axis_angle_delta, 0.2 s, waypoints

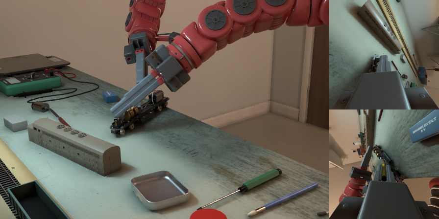R 537 -289 905, 50 75 -43, -41 -23 -88, 10. L 654 -185 899, 79 -22 -57, 43 -45 78, 0. Camera 991 447 1140, -54 -78 -32, -82 58 -3

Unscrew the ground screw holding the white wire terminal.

right position: 0.1 0.1 -0.1; gripper: 0.1
left position: -0.1 -0.1 -0.1; rotation: 0.00 0.95 -0.30 0.3
